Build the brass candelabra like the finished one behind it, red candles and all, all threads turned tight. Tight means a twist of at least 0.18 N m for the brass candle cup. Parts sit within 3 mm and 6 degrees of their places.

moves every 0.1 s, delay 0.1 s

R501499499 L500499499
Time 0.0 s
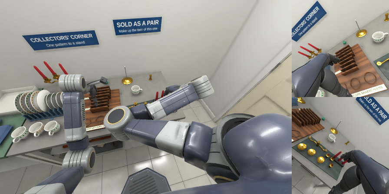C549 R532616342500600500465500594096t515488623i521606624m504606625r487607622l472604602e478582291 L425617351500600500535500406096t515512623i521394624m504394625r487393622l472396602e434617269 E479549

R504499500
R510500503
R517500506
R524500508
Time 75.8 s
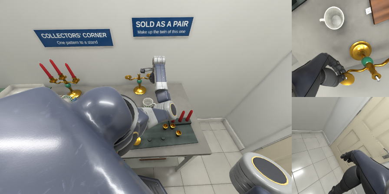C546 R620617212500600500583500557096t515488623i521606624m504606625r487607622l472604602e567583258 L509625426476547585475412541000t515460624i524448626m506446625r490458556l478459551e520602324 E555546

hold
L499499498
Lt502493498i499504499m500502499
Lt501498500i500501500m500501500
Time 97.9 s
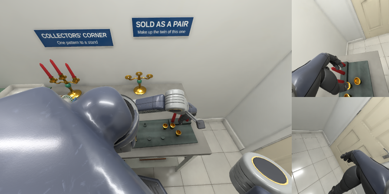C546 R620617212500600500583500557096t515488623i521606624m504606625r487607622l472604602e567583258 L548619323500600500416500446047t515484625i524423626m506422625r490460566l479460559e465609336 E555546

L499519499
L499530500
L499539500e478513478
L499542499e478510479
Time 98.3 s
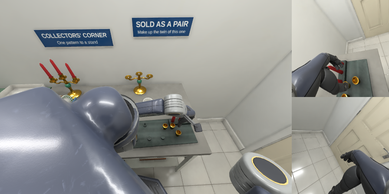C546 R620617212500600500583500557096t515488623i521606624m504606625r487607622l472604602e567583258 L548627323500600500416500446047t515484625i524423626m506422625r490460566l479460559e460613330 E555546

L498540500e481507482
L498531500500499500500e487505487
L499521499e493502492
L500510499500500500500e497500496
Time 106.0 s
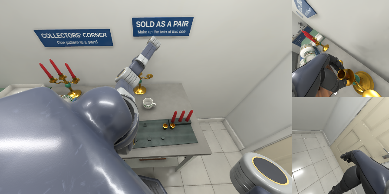C546 R620617212500600500583500557096t515488623i521606624m504606625r487607622l472604602e567583258 L484611430500600500596500471022t515474624i524435625m507438626r490457556l478458551e475576353 E555546

hold
L499500498500518500500
L499500499500535500500e462523490
L499499499500543499500
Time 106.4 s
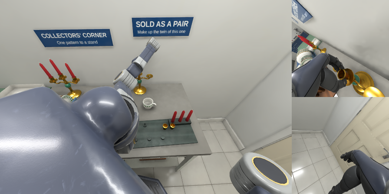C546 R620617212500600500582500557096t515488623i521606624m504606625r487607622l472604602e567583258 L484611431499600500589501455022t515474625i524435625m507438626r490457556l478458551e472579352 E555546

L500500499499546499500
L501500499500548500500e464516484
L501500499500548500500
L501500498500548500500
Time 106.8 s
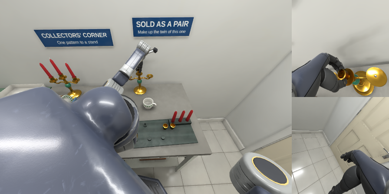C546 R620617212500600500582500557096t515488623i521606624m504606625r487607622l472604602e567583258 L484611431499600500539500408022t516474625i524435625m507438626r490457556l478458551e455587346 E555546

L502500498500548500500
L502500498500548499500e486499494
L502500498499548499500
L502500497500548500500
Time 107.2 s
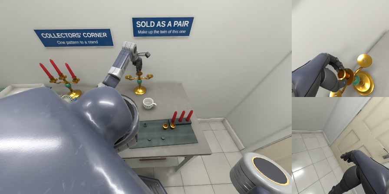C546 R621617212500600500582500557096t515488623i521606624m504606625r487607622l472604602e568583258 L485611431499600500469500405022t515473624i524435625m507437626r490457556l478458551e446590341 E555546

L502500497500548500500
L502499497499543499500
L502499496499537499500
L501500496499533500500
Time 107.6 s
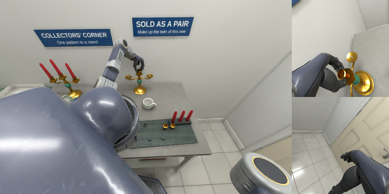C546 R621617212500600500582500557096t515488623i521606624m504606625r487607622l472604602e568583258 L485611431500600500417500444022t515473624i524435625m507437626r490457556l478458551e449583345 E555546

L501499496499523500500
hold
hold
L501499496t501491497i500504499m499506497
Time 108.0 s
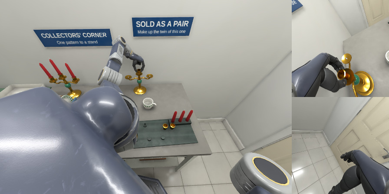C546 R620617212500600500583500557096t515488623i521606624m504606625r487607622l472604602e567583258 L485611431500600501405500468022t515474625i524435625m507437626r490457556l478458551e456573350 E555546

L501500496499497500500t501496499i500502500m500503499
L501500496499486500500t500501500i500499500m500499500
L500499496500474500500t500501500i500498500m501498500e478527485
L500499496500467500500t501502500i500496500m500497500e478527483
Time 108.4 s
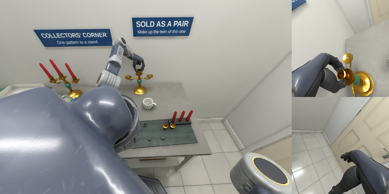C546 R620617212500600500583500556096t515488623i521606624m504606625r487607622l472604602e567583258 L485611431500600500411500455024t514475624i524435625m506436626r490457556l478458551e453577349 E555546

L500500497499460500500t501504500i500495500m500497500e483524483
L500500498500454500500i500497500m500497500
L500499499500451500500t500502500
L501498499500450499500
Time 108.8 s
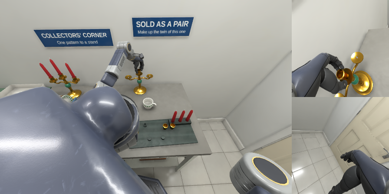C546 R620617212500600500583500556096t515488623i521606624m504606625r487607622l472604602e568583258 L485612431499600500454500411032t515479624i524431625m507432626r490457556l478458551e445588342 E555546

L501498499500449500500m500498500r500501501l500501501
L501499498500449500500t500499500r500501502e519494512
L501499499501449500500i500499500m500498499r500502506l501502505
L499498499500449500500r500501504l501501504
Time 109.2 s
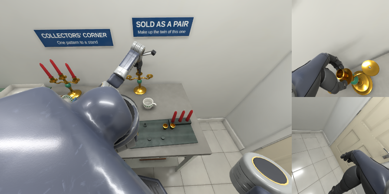C546 R620617212500600500583500557096t515488623i521606624m504606625r487607622l472604602e567583258 L485612431500600500528500404033t515478624i524431625m507430626r490458557l478459551e449589343 E555546

L500498499500450500500t500499500r500503504l500500505
L500499498500451500500r500502504l500500504e545476520
L500499497499457501500l501501504
L500498498499464501500m500501500
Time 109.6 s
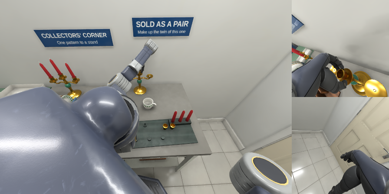C546 R620617212500600500583500557096t515488623i521606624m504606625r487607622l472604602e567583258 L485612431500600501585500447033t515477624i524430625m507429625r490461563l478460557e465582351 E555546

L500498498500469500500r500500502
L500498497500478500500
L500499497500490500500r500499501
Lr500499501
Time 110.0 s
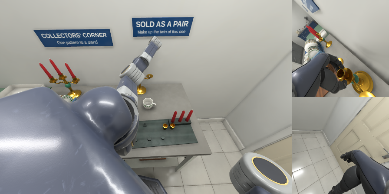C546 R620617212500600500583500557096t515488623i521606624m504606625r487607622l472604602e567583258 L485611431500600500599500484032t515477624i524430625m507430625r490461565l479461559e481572354 E555546

hold
Lt500499500
Lt500495500i500505500m500505500
L499499498
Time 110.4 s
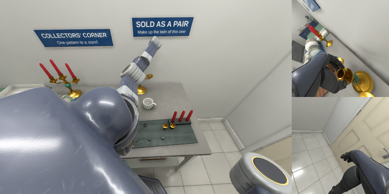C546 R620617212500600500583500556096t515488623i521606624m504606625r487607622l472604602e567583258 L485612431500600500599500485032t515477624i524430625m507430625r490460566l479461559e482571354 E555546

L498499497t500495500
Lt500495500i500505500m500499500
Lt500498500i499501500m499501500
Lt501493498i499503499m499503499r500500499l500499499
L499499498500508500500t501490497i499504498m499505498r500500497l500500497
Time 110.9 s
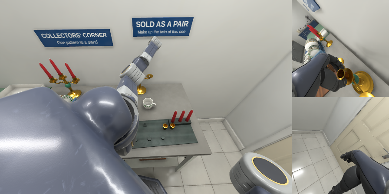C546 R620617212500600500583500557096t515488623i521606624m504606625r487607622l472604602e567583258 L485612431500600500599500485024t515473625i524434626m507433625r490460566l479461559e481571354 E555546

L499499498500521500500t500494498i500503499m500503499l501500497
L499499498500529500500t500494498i499504499r500500497l501500497
L499499498500535500500t500493498r500500497l501499498e461522490
L499499498500542499500t500491498i499505499m500503499l500500498
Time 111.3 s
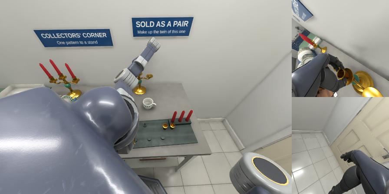C546 R620617212500600500583500557096t515488623i521606624m504606625r487607622l472604602e567583258 L485612431499600500591500459023t516472624i524434625m506435625r490460563l479461556e472579352 E555546

L500499498500548499500t499490498r500500497l500500498
L500499498500550500500i500506499m500504499l500500498e461517482
L500499498500551500500r500499497l500499498
L500499499500551499500l500499498
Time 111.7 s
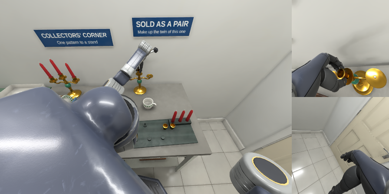C546 R620617212500600500583500557096t515488623i521606624m504606625r487607622l472604602e567583258 L485611431499600500545500411022t516471624i524434625m506435625r490460560l479461554e454587346 E555546

L500499499500551499500r500499498
L500499498500550499500e487497495
L500499498500550499500m500505498r499499499l500499499
L500499498500551499500
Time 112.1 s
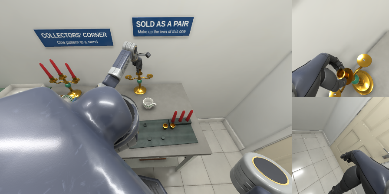C546 R620617212500600500583500557096t515488623i521606624m504606625r487607622l472604602e568582258 L485611431499600500471500404022t515471624i524434626m506434625r490459557l479460552e445589341 E555546

L501499498500547499500
L501498498499540499500r500499499
L501499498499534500500
L501499498500528500500
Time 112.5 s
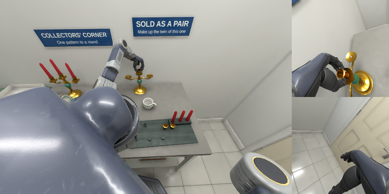C546 R620617212500600500582500557096t515488623i521606624m504606625r487607622l472604602e568582258 L485611431499600500417500445022t514471624i524434626m506434625r490458557l478459551e449581346 E555546

L501498497500516500500
hold
hold
Li499504499m500504499
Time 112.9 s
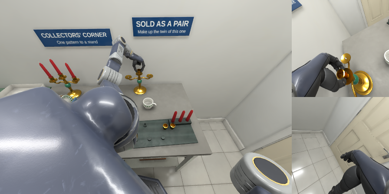C546 R620617212500600500583500557096t515488623i521606624m504606625r487607622l472604602e568582258 L485611431499600500405499468022t514472624i524435625m506435625r490458556l478459551e455573350 E555546

L500499497501497500500t501496499i499502499m500502499
L500499498501485500500t500501500i500499500m500499500
L500498498500473500500t500502500i500498500m500498500e478525485
L500498498500467500500t501503500i500497500m500497500
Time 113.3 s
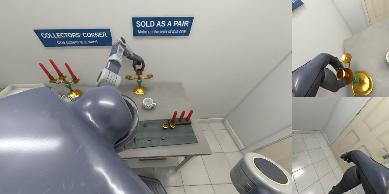C546 R620617212500600500583500556096t515488623i521606624m504606625r487607622l472604602e568582258 L485611431499600500408499460023t513473624i524435625m506434625r490458556l478459551e453577349 E555546

L499499498500462500500t501503500i500496500m500497500
L499500499501456500500
L500499498501452499500
L501498498500450499500t500501500i500499500r500501502l500501501
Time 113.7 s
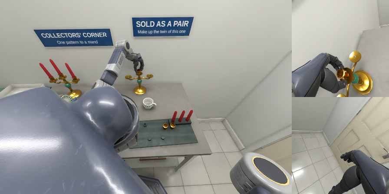C546 R620617212500600500583500556096t515488623i521606624m504606625r487607622l472604602e568582258 L485611431499600500445499417030t514476624i524430625m506430625r490458556l478459551e445587342 E555546

L501499499500450499500t501501500r500503503l501503503e510499505
L501499499500450500500r500501506l501502505
L500498499500449500500r500501504l500501503
L500499499500449500500r500500503l500500502e533487519
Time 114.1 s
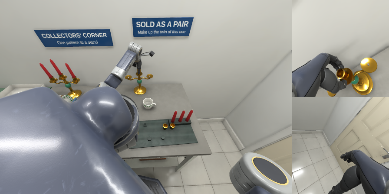C546 R620617212500600500583500557096t515488623i521606624m504606625r487607622l472604602e567583258 L485612431500600500516500401032t514477624i524429625m506430625r490460559l479461554e448589343 E555546

L500499499500449501500r500500502l500500502
L499498499500450501500r500500502
L500498498500456500500r500500502
L500499497500463500500r500500502l501500502
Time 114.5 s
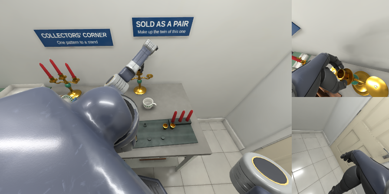C546 R620617212500600500583500556096t515488623i521606624m504606625r487607622l472604602e567583258 L485611431500600500580500439032t515477624i524429625m506430625r490460563l478461557e464582351 E555546

L500499498500468500500r500500502
L500499498500477500500r500500502
L500499497500490500500l500500501
hold
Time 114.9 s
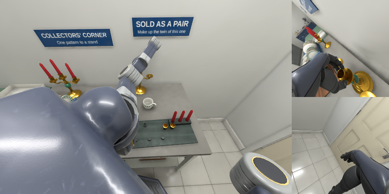C546 R620617212500600500583500556096t515488623i521606624m504606625r487607622l472604602e567583258 L485612431500600500598500483032t515477624i524429625m506430625r490460565l479461559e480572354 E555546

L498499498500500500500
hold
Lt500499500i500501500
L501498498t500495500i500505500m500504500
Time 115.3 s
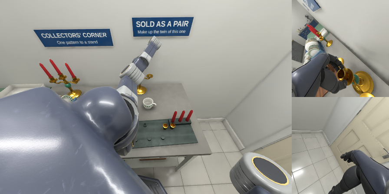C546 R620617212500600500583500556096t515488623i521606624m504606625r487607622l472604602e567583258 L485612431500600500599500485032t515477624i524429625m506430625r490460566l479461559e481571354 E555546

hold
Li500505500m500504500
Lt500496500m500504500
Lt500501500i499501500m500505500
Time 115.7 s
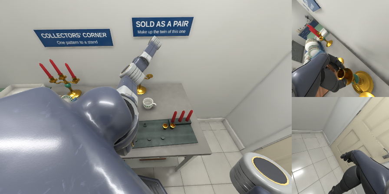C546 R620617212500600500583500557096t515488623i521606624m504606625r487607622l472604602e567583258 L485611431500600500599500485024t515473625i524434626m506434625r490460566l479461559e481571354 E555546

Lm500502500
Lt500495499i499504499
Lt501489498i500506499m500502499r500500497l500499498
Lt501490498i500505499l501500497
Lt501491498i499505499m500503499r500500497l501499497
L499499498500508500500i499506498m500504498r500500497l501499498
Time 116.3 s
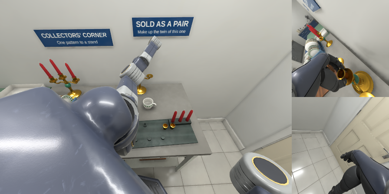C546 R620617212500600500583500556096t515488623i521606624m504606625r487607622l472604602e567583258 L485611431500600500599500485022t515472624i524434626m506435626r490460564l479461558e481571354 E555546

L499499498500521500500t501491498r500500497l501500498e471518497
L499499498500529500500t500491498l500500498
L499499498500535500500t500490498r500500497l500500498
L500499498500543500500l500500498
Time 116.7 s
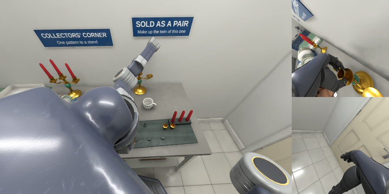C546 R620617212500600500582500557096t515488623i521606624m504606625r487607622l472604602e567583258 L485611431500600500591500459022t515472624i524435625m506436625r490460561l479460555e471578353 E555546

L500499498500548500500i499506499r500499497l500499498e457519483
L500499498500550499500t500488497i499507499m500505499l500499498
L500499498500550499500i499508498m500505498
L500499498500550500500r499499499l500499499e474509485
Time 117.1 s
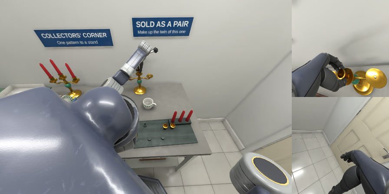C546 R620617212500600500583500556096t515488623i521606624m504606625r487607622l472604602e567583258 L485612431500600500544500410022t515472624i524434626m506435625r490459558l479459552e453587346 E555546

L501499498500551500500l500499499
L501499498500551500500
L500499498500550499500m500506498r500499499
L500499498499549499500
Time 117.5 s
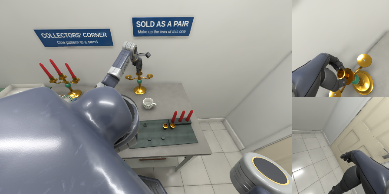C546 R620617212500600500582500557096t515488623i521606624m504606625r487607622l472604602e568583258 L485612431499600500470500405022t515471624i524434626m506435625r490459557l478458551e445589341 E555546

L501499498499546500500
L501499497500539499500
L501499497500534499500
L501499497500529500500
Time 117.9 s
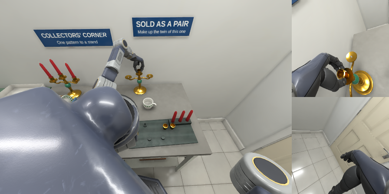C546 R620617212500600500582500557096t515488623i521606624m504606625r487607622l472604602e568583258 L485612431500600500417500444021t514471624i524435626m506435625r490458556l478458551e449582346 E555546

L501498497500518500500
hold
hold
Lt502489497i499506498r500499500
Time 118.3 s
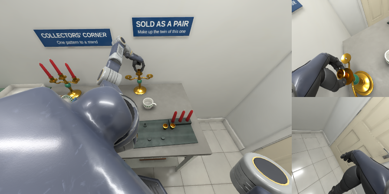C546 R620617212500600500582500557096t515488623i521606624m504606625r487607622l472604602e568583258 L485611431500600501405500469022t514472624i524435625m506435625r490458556l478458551e455573350 E555546

Lt501495499i499503499m500503499
L500499497500496501500t500501500i500499500m500499500r500501500
L500499497499485501500t500502500i500498500m500498500r500501500e486514491
L500499497500474500500t500503500i500497500m500497500
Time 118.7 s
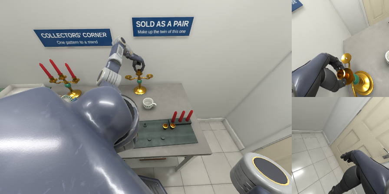C546 R620617212500600500583500556096t515488623i521606624m504606625r487607622l472604602e568583258 L485611431499600500407500464024t514473625i524434625m506434625r490458556l478458551e454574350 E555546

L500499498500468499500t500503500i500496500m500496500
L499499498500461500500t500503500
L500499499500455500500m500498500
L501499499501453500500t501501500i500499500r500501502l500501502e492511491
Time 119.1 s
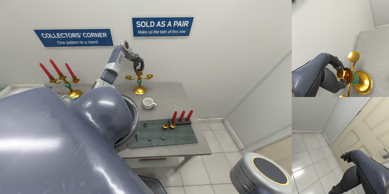C546 R620617212500600500583500556096t515488623i521606624m504606625r487607622l472604602e568583258 L485612430499600500438499422031t513476624i524430625m506430625r490458556l478458551e446585343 E555546

L501498498501453500500r500501504l500501503
L501498498500452499500l501502506
L501499499500450499500t501500500i499500500r500501506l500501504
L500499499500449500500l500500503e525490516
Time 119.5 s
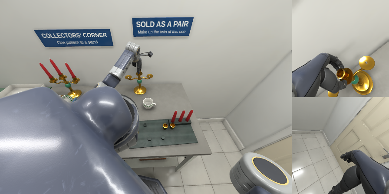C546 R620617212500600500583500557096t515488623i521606624m504606625r487607622l472604602e567583258 L485612431500600500505500400032t514477624i524430625m506429625r490459560l478460555e445588342 E555546

L500499499500449500500r500500504l500500502
L499498499500449500500r500500502
L499498499500450500500r500500502
L500499498500455501500l500500501
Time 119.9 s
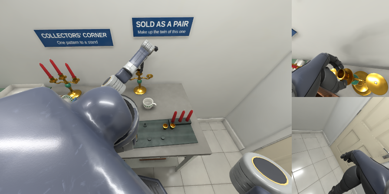C546 R620617212500600500583500557096t515488623i521606624m504606625r487607622l472604602e567583258 L485612431500600501572500431032t515477624i523430625m506429625r490460565l478460558e458584349 E555546

L501499497499462500500
L500499498499467500500
L499499497500476500500l501501501
L500498497500489500500
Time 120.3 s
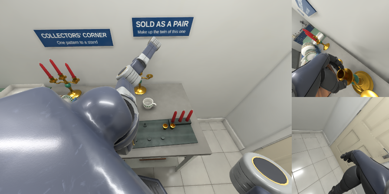C546 R620617212500600500583500556096t515488623i521606624m504606625r487607622l472604602e567583258 L485612431500600500598500479032t515477624i523430625m506429625r490460566l478460559e477574354 E555546

hold
L499499498
hold
Lt500495500i500505500m500505500
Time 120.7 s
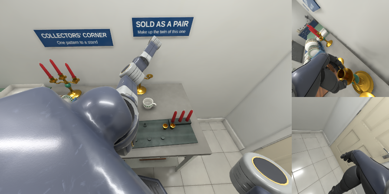C546 R620617212500600500583500556096t515488623i521606624m504606625r487607622l472604602e567583258 L485612431500600500599500485032t515477624i523430625m506429625r490460566l479461559e481571354 E555546

L500500498
Lt500495500i500505500m500505500
Lt500500499i500503500m500505500
Lt500501500i500501500m500505500
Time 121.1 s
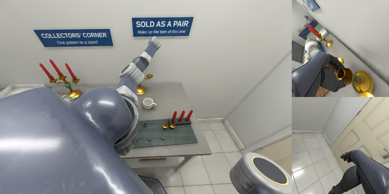C546 R620617212500600500583500557096t515488623i521606624m504606625r487607622l472604602e567583258 L485612431500600500599500484025t515473625i524433626m506434626r490460566l479461559e481571354 E555546

Lt500498499i500502499m500501499
L500500498501507500500t501492499i500504499m500501499r500500499l500500499
L500500498501520500500t501487497i499505498m500502498r500500497l500500497e471517498
L499499498500528500500t501491498i499505499l501500497
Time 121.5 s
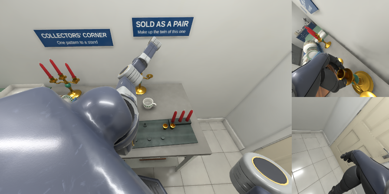C546 R620617212500600500583500557096t515488623i521606624m504606625r487607622l472604602e567583258 L485612431500600500597500476023t515473624i524434625m506435625r490460566l479461559e479573354 E555546

L499499498500534500500t500490498i499506499m500505498r500500497
L499499498500542500500r500500497l501499498
L500499498500548500500t500489497l500500498e457519484
L500499498500550500500r500500497l500500498
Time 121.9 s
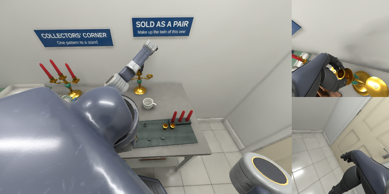C546 R620617212500600500583500557096t515488623i521606624m504606625r487607622l472604602e567583258 L485612431500600500569500427022t516472624i524434626m506436625r490460562l479460556e462583350 E555546

L500499498500550500500i499507498r500500497l500500498
L500499498499550500500t499490497l500499498
L500499498499550499500e480503488
L500499498500549499500r500499498l500499498
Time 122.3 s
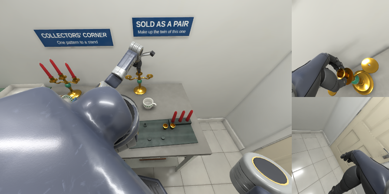C546 R620617212500600500583500557096t515488623i521606624m504606625r487607622l472604602e568583258 L485612430499600500500500400022t516471624i524434626m506435625r491460559l479460553e447588342 E555546

L500499498500548499500
L500499498500548499500
L501499498500547500500t500491498m500506498r499499499l500499499
L501499498500541500500
